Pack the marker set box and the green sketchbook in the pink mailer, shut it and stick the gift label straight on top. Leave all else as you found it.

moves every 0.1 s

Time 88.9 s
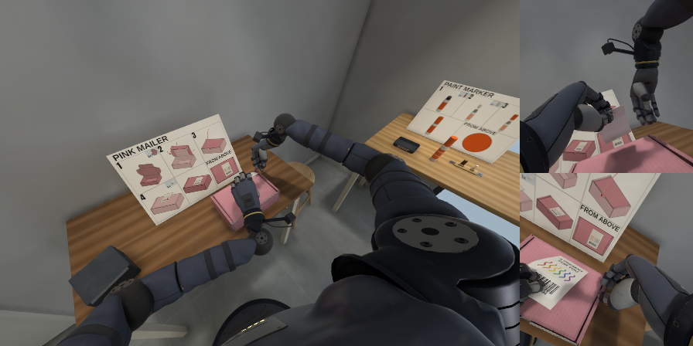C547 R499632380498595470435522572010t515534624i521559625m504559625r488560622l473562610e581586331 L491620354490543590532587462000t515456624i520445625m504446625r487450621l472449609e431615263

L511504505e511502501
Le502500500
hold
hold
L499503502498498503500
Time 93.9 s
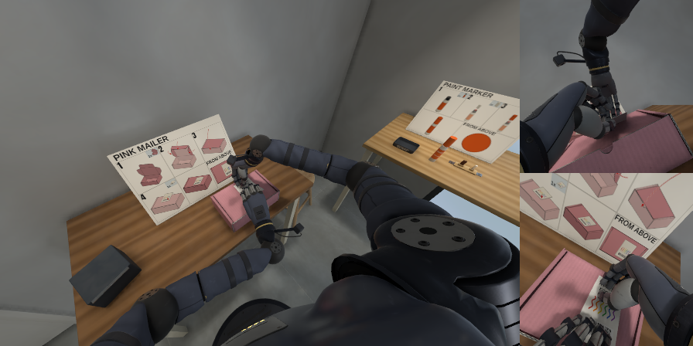C547 R479641365498596471435521573010t515534624i521559625m504559625r488559621l473562610e572594332 L496636352480547586527587458019t515470625i521436625m504436625r487435621l472433609e443620260

Le499496505
L501500500t501500500
Lt499501500
Rm500508503
hold
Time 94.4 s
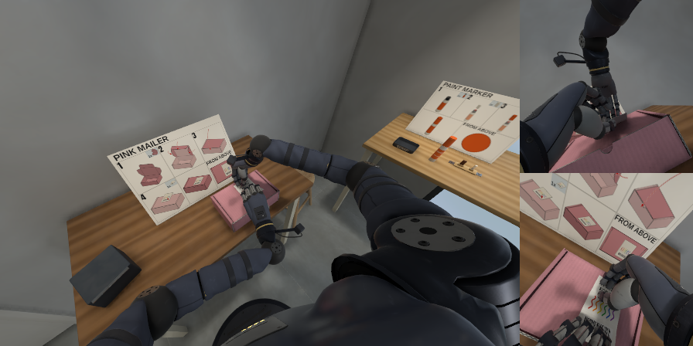C547 R479641365498596471435521573010t515534624i521559625m504559625r488560622l473562610e572594332 L496636352480547586527587458019t515470624i521436625m504436625r487435621l472433609e443619261

hold
hold
L499501502
L499501503
hold
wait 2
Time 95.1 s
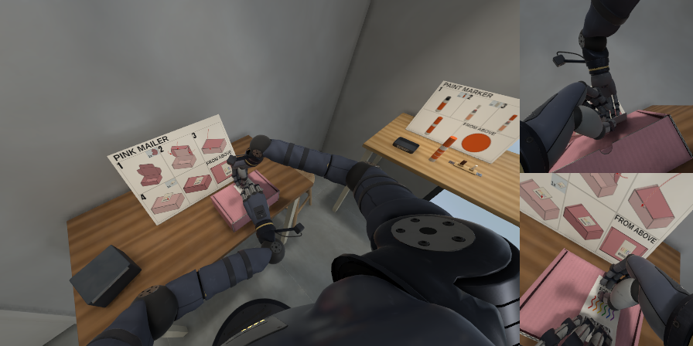C547 R479641365498596471435521573010t515534624i521559625m504560625r488560622l473562610e571594332 L496636352480547586527587458020t515471624i521436625m504436625r487435621l472433609e443619261

Le499498503
Le498493508
Rr498509503 Le497490512
Rm499508503 L501501499
L506502494
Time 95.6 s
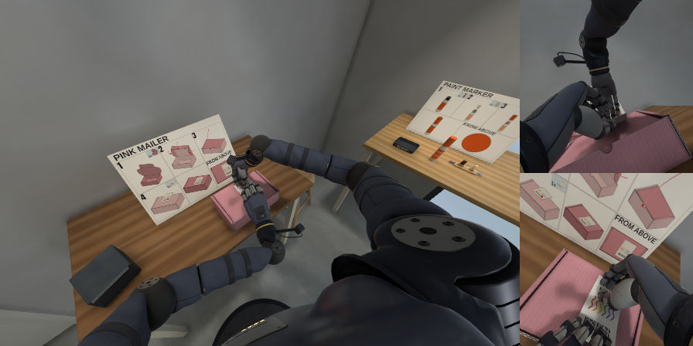C547 R479641365498596471435521573010t515534624i521559625m504560625r487560622l473562610e572594332 L496636351480547586527587459020t515471624i521436625m504436625r487435621l472433609e442616265

L508502488499500500500
L506501483497500501500
L495501482494499501500e490513483
L477499484491499502500e478519471
Rr499509503 L463497485489499503500e470519464
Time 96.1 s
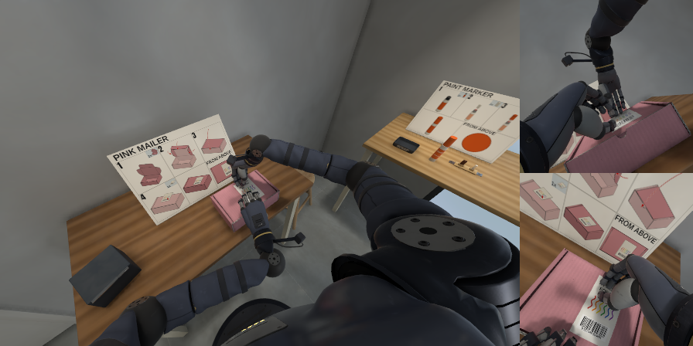C547 R479641365498596471434521573011t515534624i521559625m504560625r487560622l473562610e571594332 L492636341478556580525582449020t515471624i521436625m504436625r487435621l473433609e438622257

L458497485488499503500e467511470
L463499487489499503500
L472504491492499503500
R505508501 L482510495495499502500
R512508502m500507503 L492516498
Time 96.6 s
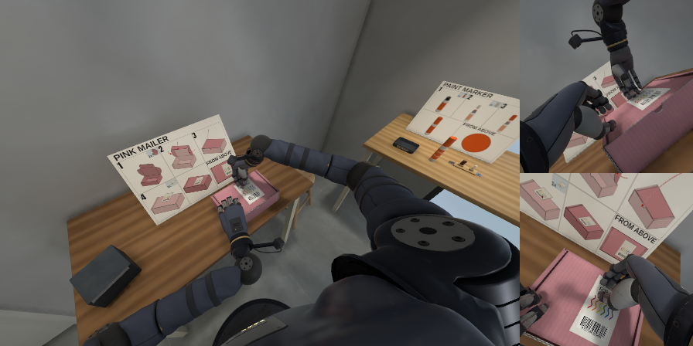C547 R480641365498596471434521572011t515534624i521559625m504561626r487561622l473562610e572594332 L477639335474566570523575438020t515471624i521436625m504436625r487435621l472433609e424625246

R519508499m500506503 L499515501499500500500
R522509491m500505503r499506502 L501508502
R521511484m500503502
R520512480m500501501r499501501 Lt500505501
R519512478m500501501r500500501
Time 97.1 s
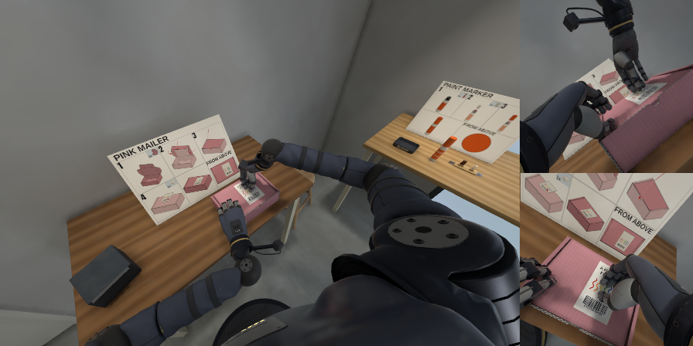C547 R489641359497596473434519573012t515534624i521559625m504563627r487566623l473562610e582592329 L477641335475567570523575437016t515467623i521436625m504436625r487435621l472433609e424626245

R519512477m500500501r500498500 Lt501506501
R517512477m500500501r500498500 Lt501507501
R512511477497500499500m500500501r500498500 Lt501508502
R503510480m499501501 L500503501t501508502
R491509485r500500501 Lt501509502
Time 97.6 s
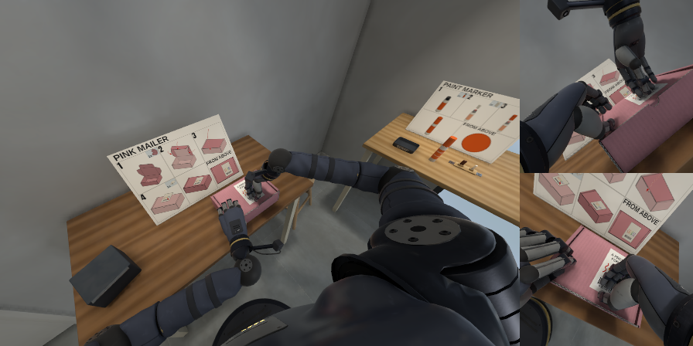C547 R493642349498596472434520573010t515534624i521559625m504558625r487559621l473562610e589591325 L476641335474566570523575438017t514467623i521436625m504436625r487435621l472433609e424626245

R484507494 L500503501
R482506505 Lt502510502
R483505514 Lt502511502
R484504519m500508503r499508503
R484504520m500509503r499509503 Lt501512502
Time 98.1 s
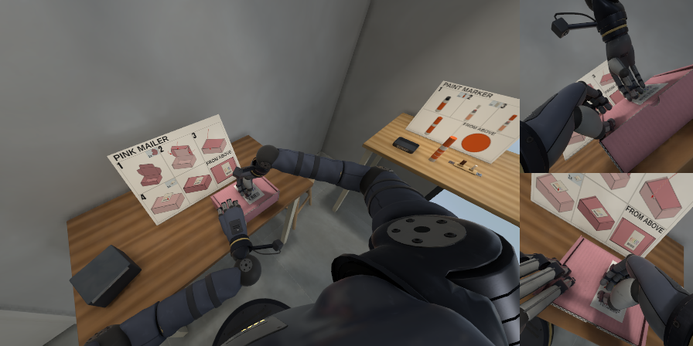C547 R484642354499596470435521572008t515534624i521559625m504555624r488555620l473562610e580594328 L476641335474566570523575438017t515468624i521436625m504436625r487435621l472433609e424626245

R484504520m500510504r499510503 Lt501513502
R485504520m500510504r499511503
R486504519m500511504r499511503 Lt502513503
R488504515r499511503 Lt502514503
R494505508m499511504
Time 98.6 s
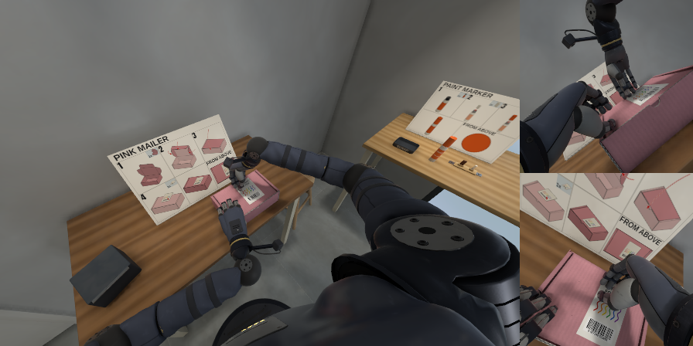C547 R477641363499596470435521572010t515534624i521559625m504559625r488559621l473562610e570595332 L476641335474566570523575438018t515469624i521436625m504436625r487435621l472433609e424626245

Rm499510504r499510503
Rm499510504 Lt501515502
Rr499510504
R502500502t500492500i500508500m500519503r499517503l500508500 L499498501t502523501i500493500m500493500r500493501l500493500
R504489500t500483500i500517500m500526502r500525502l500513500e505492503 L497484500t502534499i500484500m500484500r500484501l500485500e494496504
R511480502t500479500i500521500m500529499r500531499l500517500 L490472495t501537497i500484500m500484500r500484500l500486500e486494502
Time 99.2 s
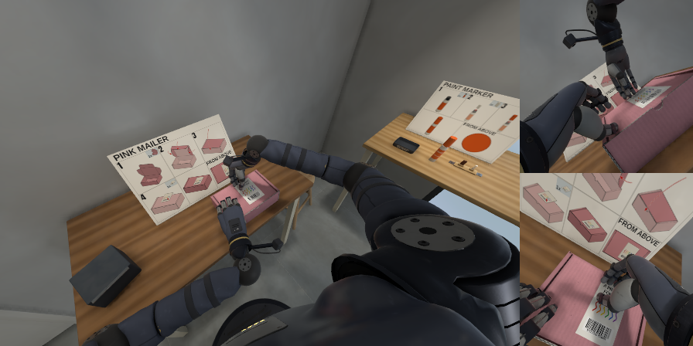C547 R478639362499596470435522572030t515526624i521568625m504575627r487575624l472569610e570594332 L476637335474567570523575437041t517484626i521428625m504428625r487428622l472425610e423625245

R524474506r501516497l501513499 L478468484t500527495l500491499e474494493
R536474510m500501499r500500498l500509499 L468467475t499497499l500495500e466492484
R541478512m500493500r500493500l500505500 L465469472t498484502e464490480
R542481514m500492500r500494501 L469475475t498483502l500499500e469490481
R540483515l500501500 L477482482e477492485
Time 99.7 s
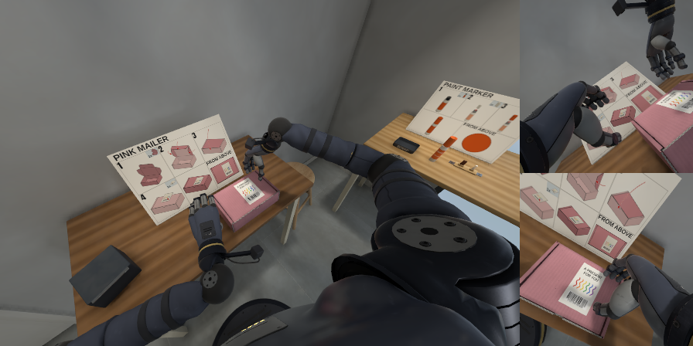C547 R496627368498595470434521572057t515511624i521582625m504584625r488584622l473585609e585585330 L461621323475567570523574437059t515493624i521418625m504418625r487418621l472415610e407620237

R534486513 L485488489e486495491
R526489509r500499500 L493495495
R516493505
R507497503
hold
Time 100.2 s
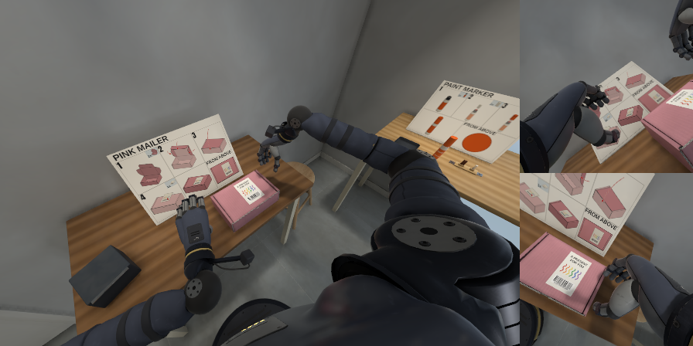C547 R508621372498595470434521572056t515511624i521582625m504582625r488583622l472585609e593579327 L457618320475567570523575437056t515489624i521418625m504418625r487418621l472415609e402619235

hold
hold
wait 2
L501500499
R500500499
hold
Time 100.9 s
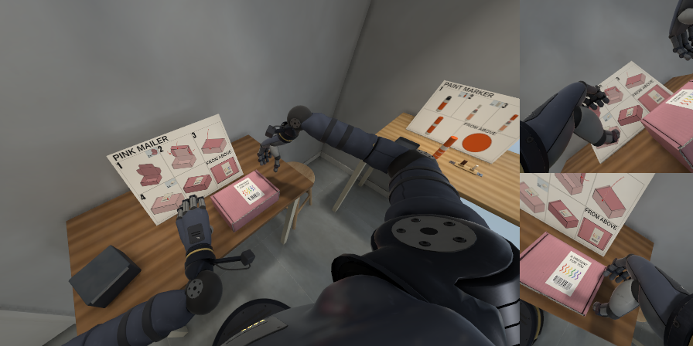C547 R508621372498595470434522572056t515511624i521582625m504582625r488583622l472585609e593579327 L457618319474567570523575437056t515489624i521418625m504418625r487418621l472415609e403619234

L500500499
hold
hold
hold
hold
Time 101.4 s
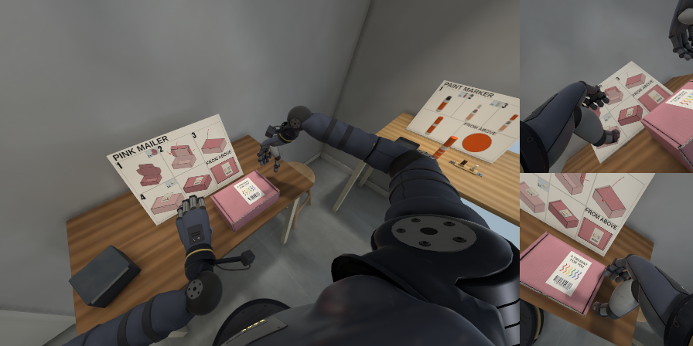C547 R508621372498595470434522572056t515511624i521582625m504582625r488583622l472585609e593579327 L457618319474567570523575437056t515489624i521418625m504418625r487418621l472415609e403619234

hold
hold
hold
hold
hold
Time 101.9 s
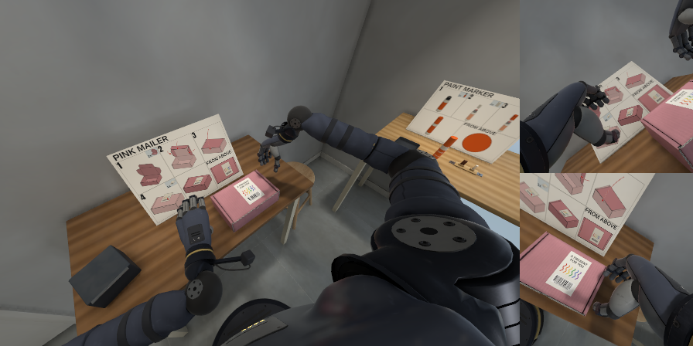C547 R508621372498595470434522572056t515511624i521582625m504582625r488583622l472585609e593579327 L457618319474567570523575437056t515489624i521418625m504418625r487418621l472415609e403619234

done
